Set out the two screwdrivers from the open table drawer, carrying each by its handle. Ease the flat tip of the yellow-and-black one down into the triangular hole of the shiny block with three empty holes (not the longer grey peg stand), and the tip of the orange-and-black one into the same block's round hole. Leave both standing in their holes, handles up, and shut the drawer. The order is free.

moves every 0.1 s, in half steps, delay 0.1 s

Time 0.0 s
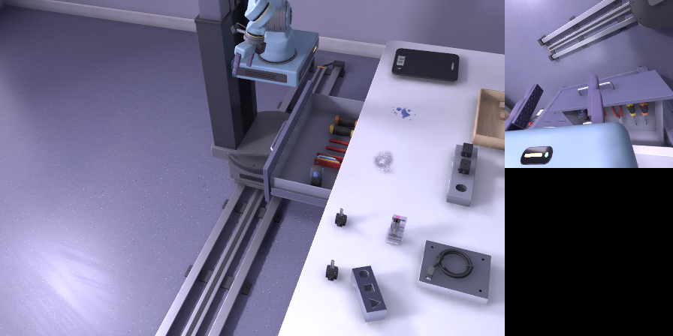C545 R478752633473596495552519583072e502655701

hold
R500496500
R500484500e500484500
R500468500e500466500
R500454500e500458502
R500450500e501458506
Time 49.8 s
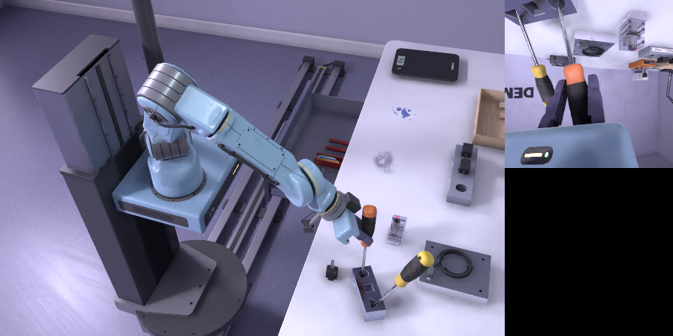C545 R549733432571570489497518598030e449651456

R500510500
R500510500
R500510500
R500510500
R500500500
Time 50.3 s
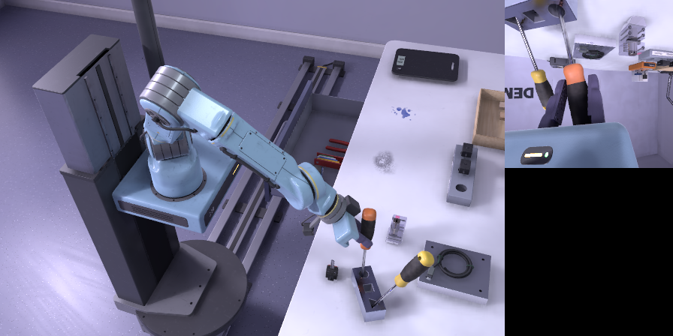C545 R549735432570570489497518598030e450652455

hold
hold
hold
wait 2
R501500502498500501500
R500504504494500501500
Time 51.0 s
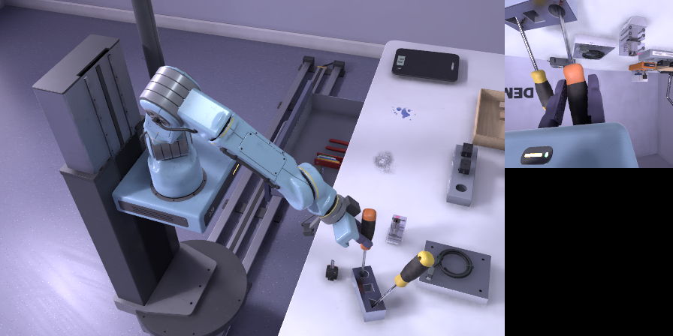C545 R549735432570570489497518598030e450652455

R500506509489500501500
R501508511488500502500
R501510511486500503500
R500512512484500504500
R500512512486500503500
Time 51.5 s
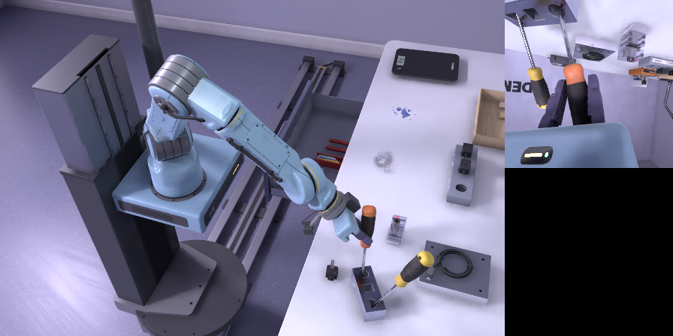C545 R550737435569569481497529596030e456648463

R502512512486500503500
R502512512486500503500
R501512511488500502500
R500510509489500501500
R500506504
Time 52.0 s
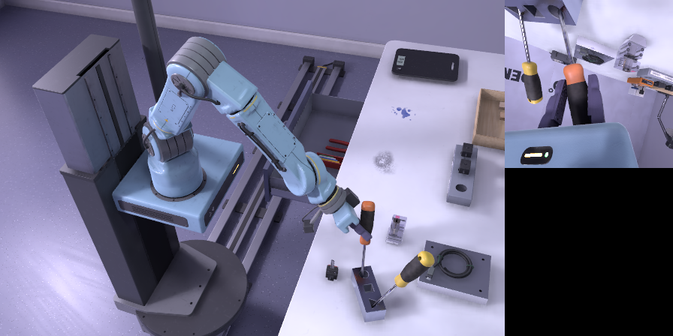C545 R550740438568567471496543590030e464646472

hold
hold
R501504502501500502510
R499504503501500502524
R498504505
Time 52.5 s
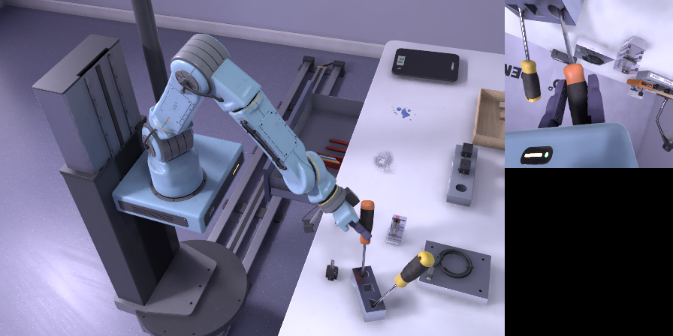C545 R550740438568567470496545589030e464646473

R499506510
R498506513
R493498513
R481484515
R468468520
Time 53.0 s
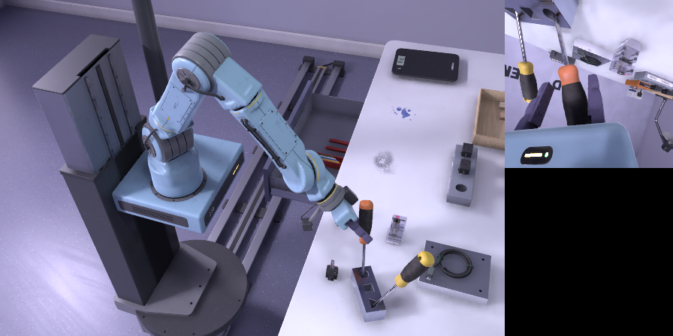C545 R549740441568567470496544590054e463644475

R455456523
R451452523
R468468513
R490490503
hold
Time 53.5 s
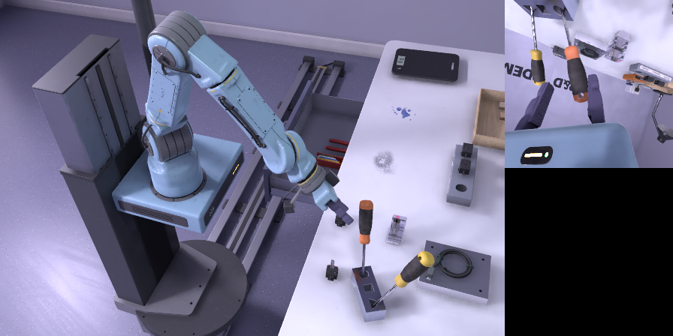C545 R539730446568567470496544590054e453637482

hold
R511500519504502500487
R523504542508502502462
R535504567514504504500
R541504582516504505464
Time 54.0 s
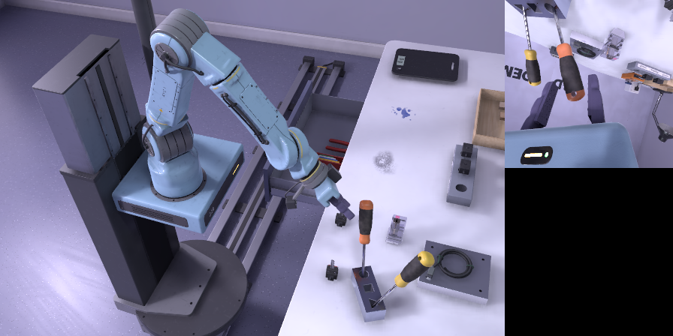C545 R542731452567569472496540592035e457637487

R544504592518504504500
R543502593517504502486
R538500593517504502500
R533498592517504502500
R531496593517504502500
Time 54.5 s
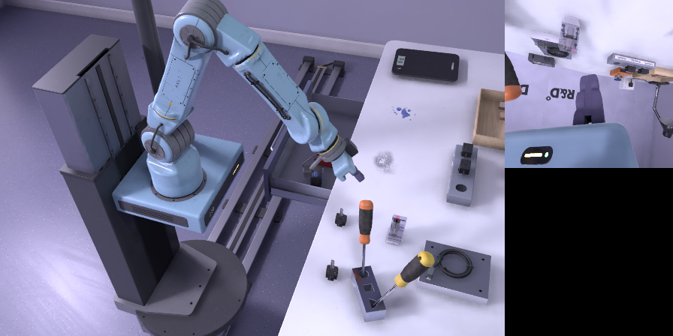C545 R554732478564575482499524597000e466636502

R529496601520504503500
R524498605522504502500
R522500609521504500500
R517500609522504502500
R511500611522504502500
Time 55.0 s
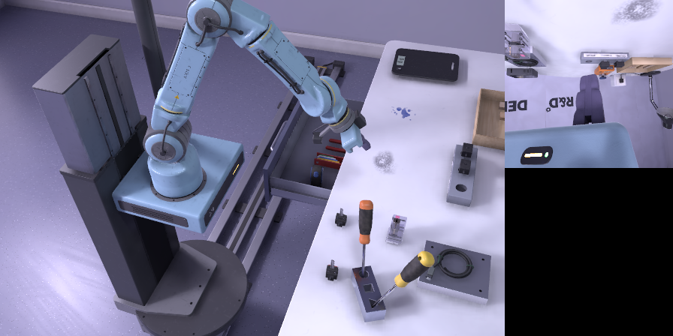C545 R561731506563578495503504600000e469637517

R505500607522504502500e501502552
R499500608522504502500
R493500611522504502500
R487500608520504503500
R480500607520504503500
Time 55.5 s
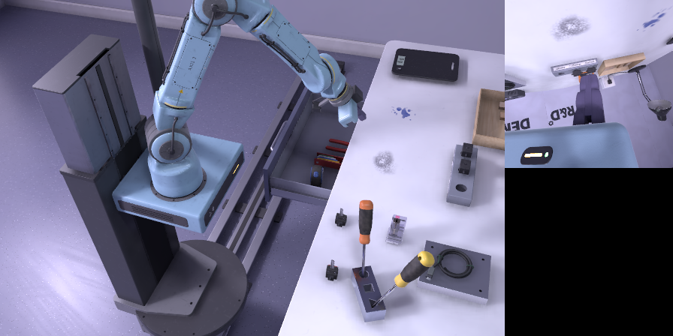C545 R561731537561579509507484598000e468637530

R474500609521504504500
R466500604519504505500
R460500600519504505500
R454500599518504504500
R450500594516506505500
